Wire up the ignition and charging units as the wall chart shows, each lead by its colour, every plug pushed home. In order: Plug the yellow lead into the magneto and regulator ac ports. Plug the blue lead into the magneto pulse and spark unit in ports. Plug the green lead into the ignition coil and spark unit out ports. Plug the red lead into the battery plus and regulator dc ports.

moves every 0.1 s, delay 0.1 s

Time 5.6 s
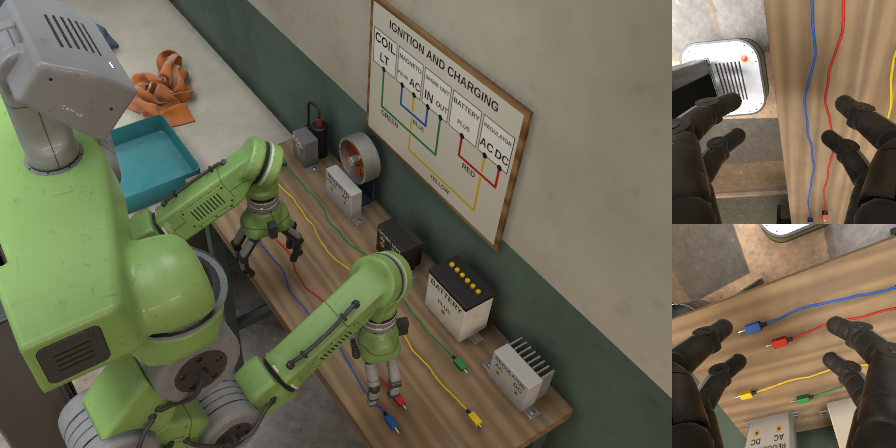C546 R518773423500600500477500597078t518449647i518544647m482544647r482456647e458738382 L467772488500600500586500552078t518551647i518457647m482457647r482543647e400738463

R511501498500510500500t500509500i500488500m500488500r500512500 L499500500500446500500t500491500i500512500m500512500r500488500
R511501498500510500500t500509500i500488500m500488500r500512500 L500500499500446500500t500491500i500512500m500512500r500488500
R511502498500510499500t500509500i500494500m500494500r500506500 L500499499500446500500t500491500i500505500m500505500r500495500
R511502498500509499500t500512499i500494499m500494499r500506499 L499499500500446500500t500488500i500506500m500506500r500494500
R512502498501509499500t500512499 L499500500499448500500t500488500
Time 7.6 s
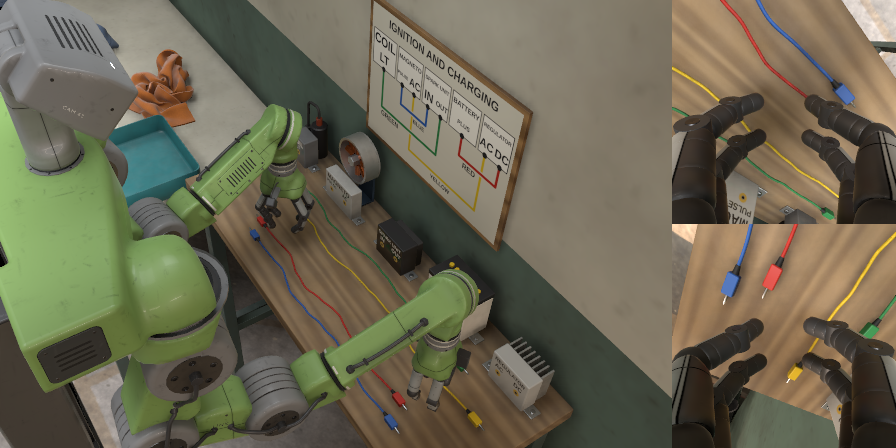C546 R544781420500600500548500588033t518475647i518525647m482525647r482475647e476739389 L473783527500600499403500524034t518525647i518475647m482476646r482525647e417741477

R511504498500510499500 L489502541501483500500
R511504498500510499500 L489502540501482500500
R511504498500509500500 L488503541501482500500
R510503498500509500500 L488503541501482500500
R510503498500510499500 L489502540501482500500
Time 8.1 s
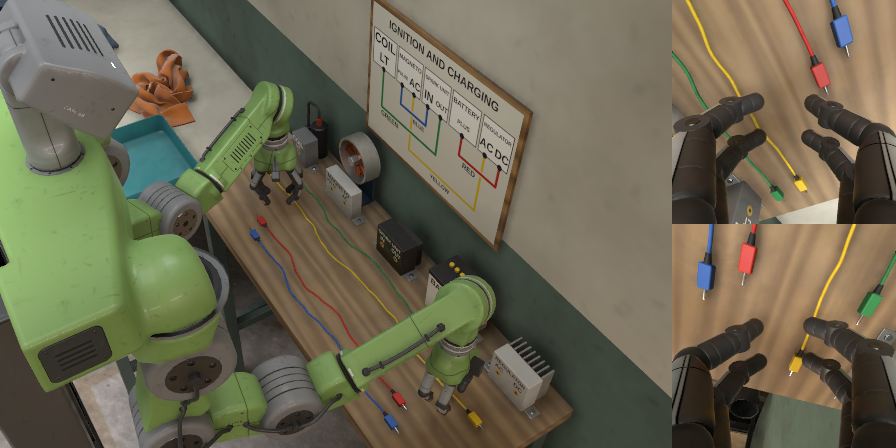C546 R550783420499600500562500578034t518475647i518525647m482525647r482475647e481740391 L467784550500600499400500491034t518525647i518475647m482476646r482525647e421742489

R511504498500510499500 L490502540501482500500
R511504498500510500500 L489502540501482500500e505493526
R511504498500510500500 L489502540501483499500
R511504498500509499500 L490502538501484499500
R510504498500509499500 L492502532502486500500
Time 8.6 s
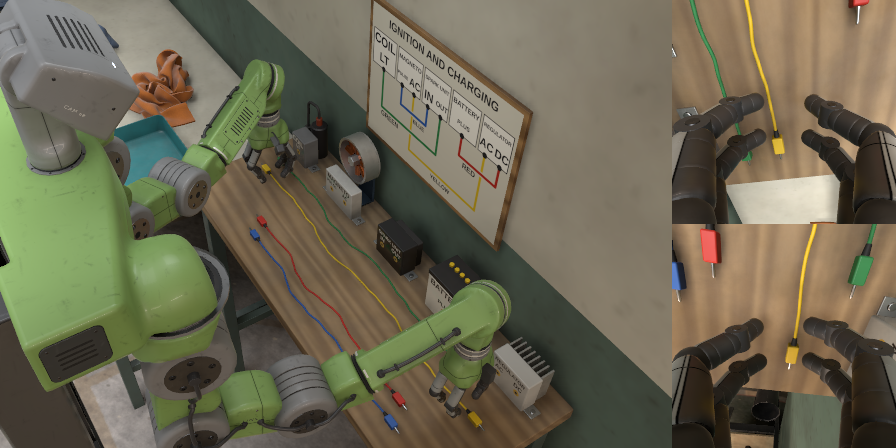C546 R557786419500600500576501565034t518475647i518525647m482525647r482475647e486742392 L461786572500600499409500459034t518525647i518475647m482476646r482525647e424739504

R509503498501508500500 L493501524502489500500
R505501498501505500500 L496500513501494500500
hold
hold
hold
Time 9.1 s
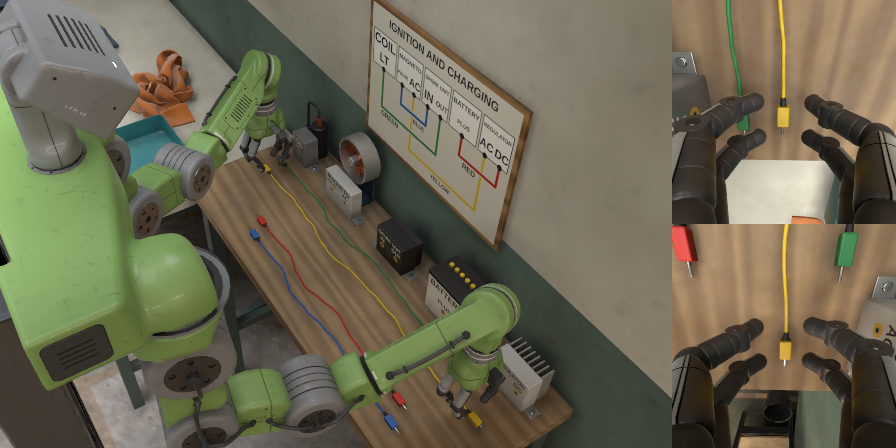C546 R560787419500600500582500558034t518475647i518525647m482525647r482475647e489743392 L459787581500600499415499447034t518525647i518475647m482476646r482525647e425737513

hold
hold
hold
L500498498
hold
hold
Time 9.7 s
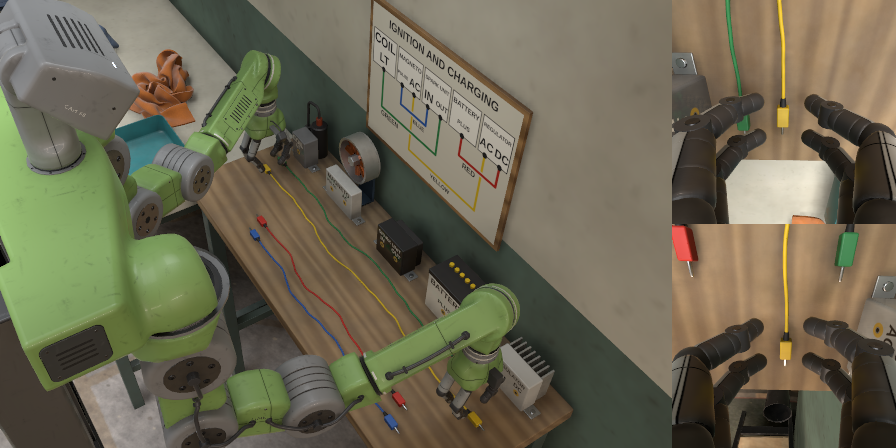C546 R560787419500600500582500558034t518475647i518525647m482525647r482475647e489743392 L459787580500600500415500447034t518525647i518475647m482476646r482525647e425737512

hold
R502509497500502500500t500501500i500499500m500499500r500501500 L500509498t500499500i500501500m500500501r500499500
R503519496500504500500t500508498i500489497m500489497r500511497 L501519497t500492498i500512497m500510498r500488497
R503521496500504500500t500503500i500498500m500498500r500502500 L502521497t500498500i500503500m500501500r500497500
R502517497t500506498i500492498m500492498r500508498 L501517498t500495499i500507498m500507498r500493498
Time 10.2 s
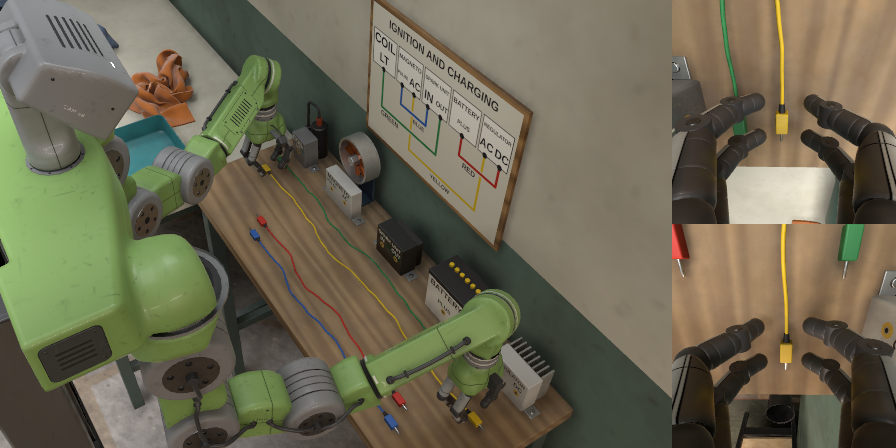C546 R560791418499600500583500555029t518477646i518522646m482522646r482478646e490745392 L459791580500600500415500447029t518523646i518478646m482477646r482522646e425739512

R500510498500501499500t500513496i500482494m500482494r500518494 L500510498t500487496i500519493m500519493r500481493
Rt500499501i500502501m500502501r500498501 Lt500500501i500498501m500499501r500502501
Lt500505502
R499500499m500509503r500490503 Lm500491503r500510503
Rt500500501i500499501m500500501r500499501 Lt500500501i500501501m500499501r500501501
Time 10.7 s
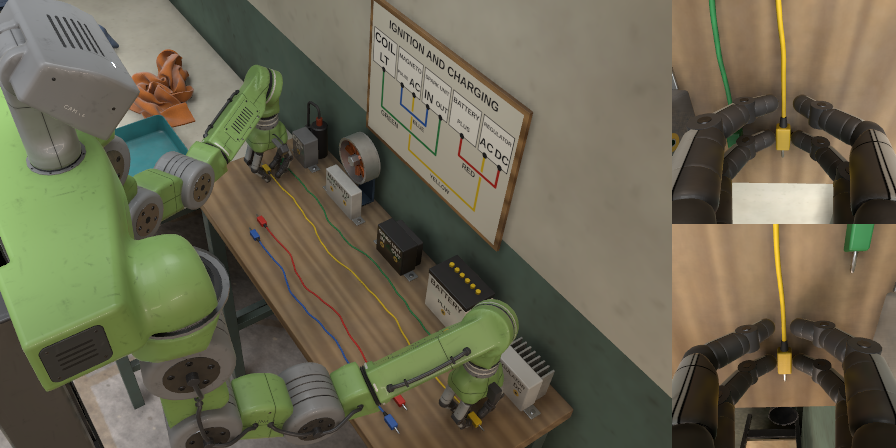C546 R561795418500600500584500553017t518483646i518516645m482517646r482483645e489747392 L460795580500600500415500447017t518517646i518484645m482483645r482516645e425741511

Rt500504501m500496501r500503501 Lt500496501m500503501r500497501
Li500504500
Rt500506500i500495500m500495500r500505500 Lt500495500i500505500m500505500r500495500
R499503500t500506500i500495500m500494500r500506500 Lt500494500m500506500r500494500
Rt500506500i500495500m500494500r500506500 Lt500494500i500504501m500506500r500494500
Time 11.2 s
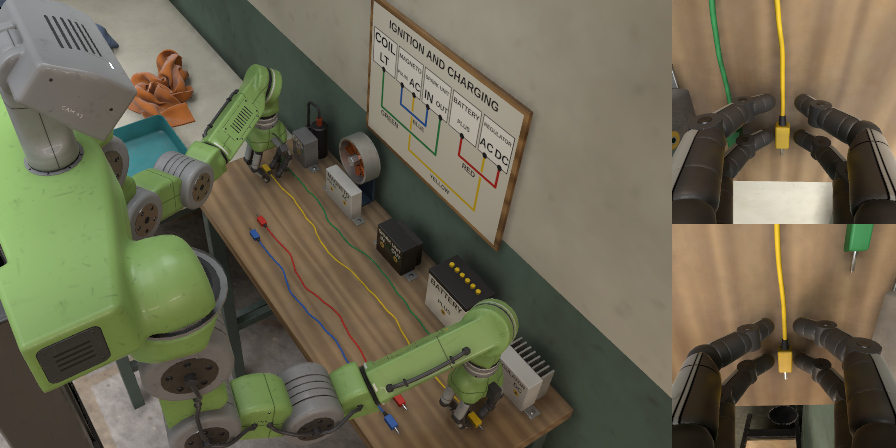C546 R561795417501600500584499554014t518485647i518515647m482516647r482483647e490747392 L460795579500600500415500447014t518515647i518485646m482483647r482516647e425741511

Rt500506500i500495500m500494500r500505500 Lt500494500i500505500m500505500r500495500
Rt500506499i500495500m500499499r500501499 Lt500494500i500505500m500500499r500499500
Rt500505499i500495500 Lt500494499i500506499m500500499r500499499
Rt500506500i500495500 Lt500498499i500502499m500504499r500496499
Ri500494500 Lt500488494i500517492m500521492r500480492
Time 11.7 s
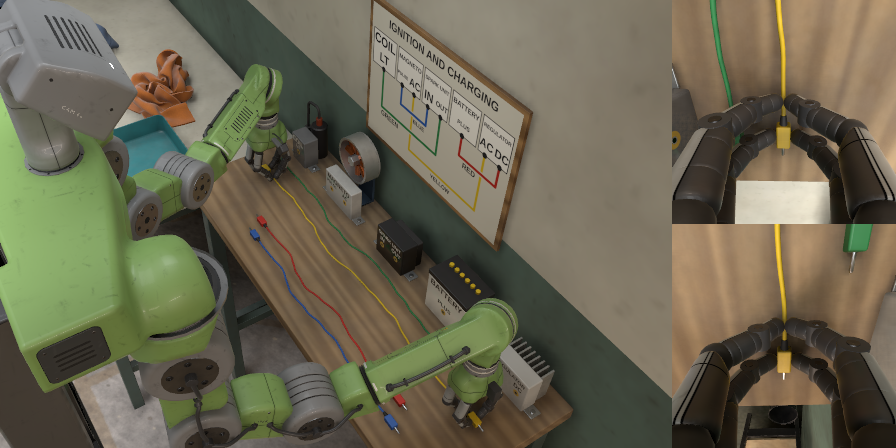C546 R561795418501600500584499554000t518494647i518509647m482514647r482486647e489747392 L460795579500600500415500447000t518507647i518491647m482486647r482514647e425741511

Rt500506499i500493499 Lt500478487i500531481m500535481r500466481
Ri500492499 Lt500472481i500539471m500542471r500458471
Rt500514493i500481491m500484494r500516494 Lm500541472
Rt500524485i500467479m500469483r500530484 Li500536473r500459472
Rt500533477i500457466m500459472r500540473 Lt500475483i500536473
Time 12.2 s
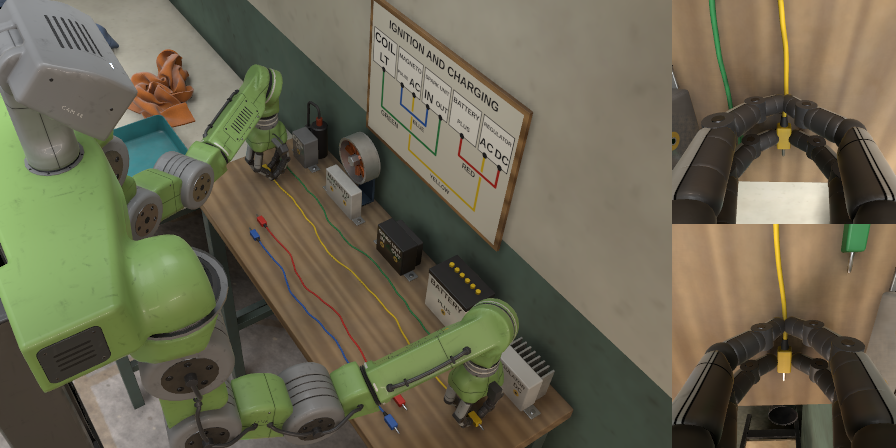C546 R561795418501600501585499553000t518495648i518507648m482513647r482487646e490747392 L460795580500600500415500447000t518503645i518495645m482489646r482512646e425741511

R498503499t500532478m500460473 L500500499500500499500
R498498499i500459468r500539474 L500496499
R498493499499499500500t500529480 L499491499500501500500
R499485499500493500500 L499484499500507500500
R499480499500486500500 L499480498500513500500
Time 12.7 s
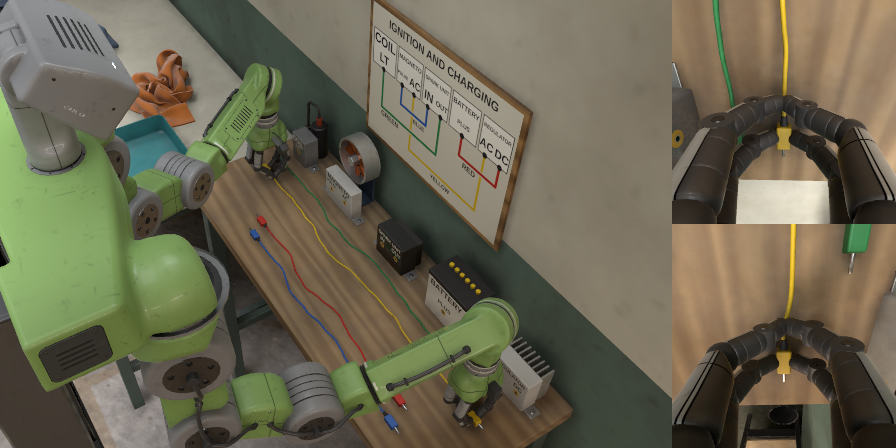C546 R561794418500600500584500554000t519498646i518506647m482511646r482488646e489746392 L460794580500600500415500447000t518504645i518495646m482489646r482512646e425740511

R500479498500482500500 L499479498500517500500
R499483499500483500500 L499483499500518500500
R499490499500489500500 L499490499500511500500
L499496499500504500500
hold
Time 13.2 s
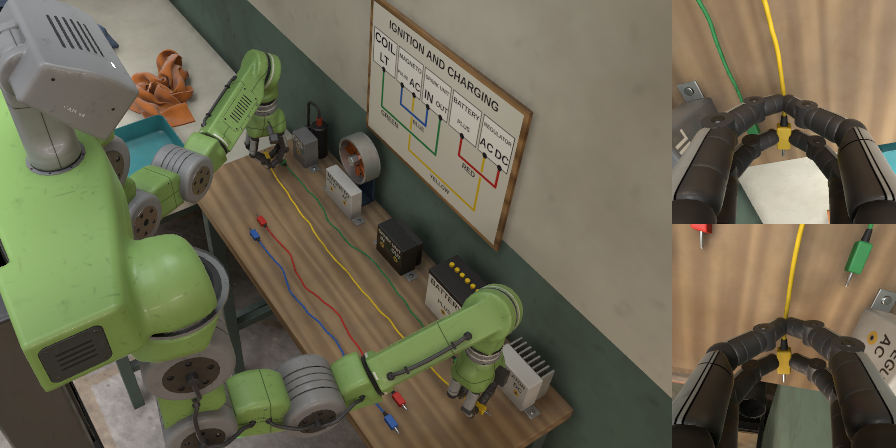C546 R561785418501600500568499574000t519498646i518506647m482511646r482488646e490741392 L460785579500600500404501471000t518504645i518495646m482489646r482512646e425736511

R500500499
hold
hold
R499499498 L499498499
hold
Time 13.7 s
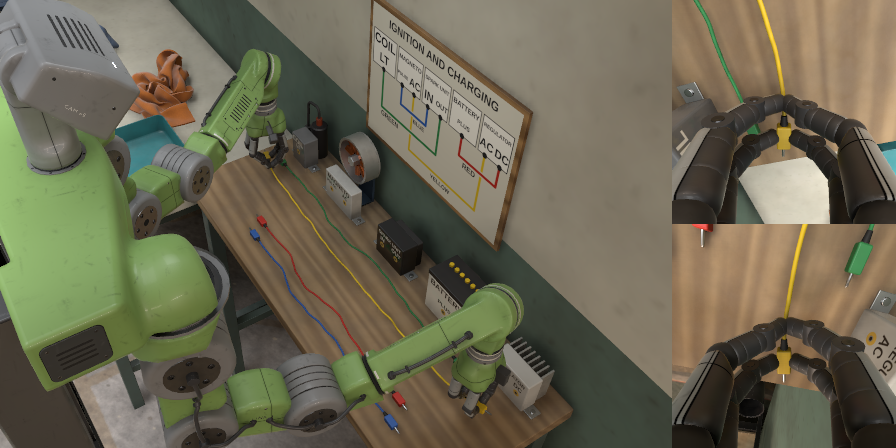C546 R561785418500600500567500574000t519498646i518506647m482511646r482488646e490741392 L460785579500600500404500471000t518504645i518495645m482489646r482512646e425736511

R499499498
L499499499
hold
hold
hold
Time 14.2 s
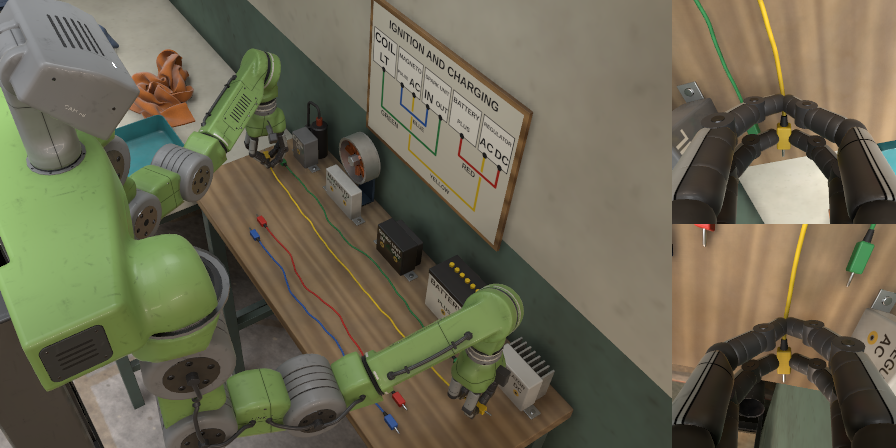C546 R561785417500600500567500574000t519498646i518506647m482511646r482488646e490741392 L460785579500600500404500471000t518504645i518495645m482489646r482512646e425736511

R499500499
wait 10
R499499499500499500500 L500499497500501500500
R498499500500492501500 L503499489500508500500
R497499501500485501500 L508499480499515500500
R497499501500481501500 L510499475499518501500
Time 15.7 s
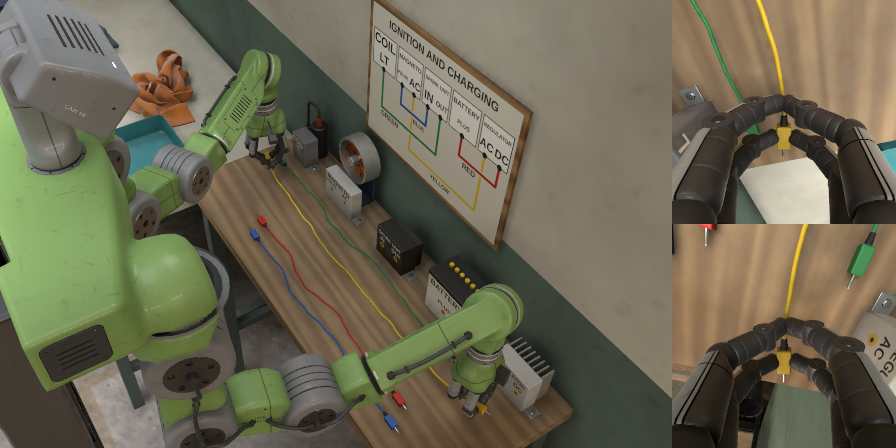C546 R561785418500600500564500577000t519498646i518506647m482511646r482488646e490741392 L460785578500600500403501476000t518504645i518495645m482489646r482512646e425736510

R497500501500481501500 L511498474499519501500
R498500502500481501500e501492502 L512499474499519501500e502501493
R498500503500481501500 L513499475499519500500
R498500503500481501500 L513500476499519500500
R499500503501481501500 L513500476498519500500
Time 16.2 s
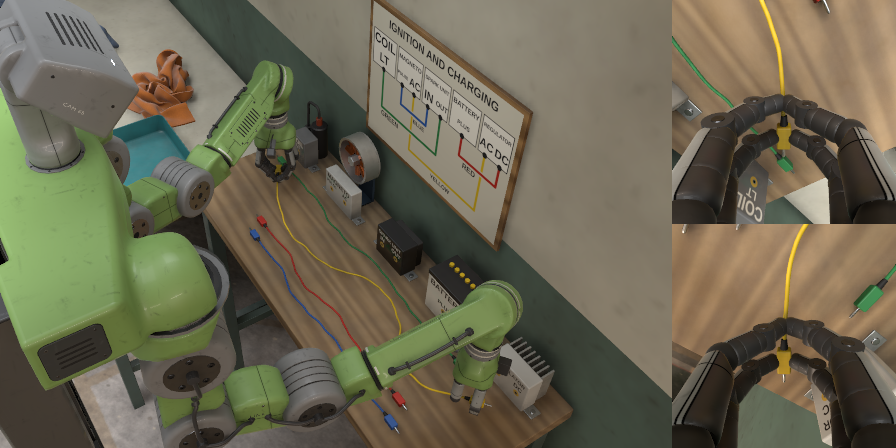C546 R560785419498600499533501594000t519498646i518506647m482511646r482488646e490738393 L467785565499600499401499510000t518504645i518495645m482489646r482512646e426738502

R500500503501481501500 L514499476498519501500
R500501503500481501500 L514499476499519501500
R500500502500482501500 L514499476499519500500
R500500502500481501500 L514499476499519500500
R500500503500481501500 L513500476499519500500
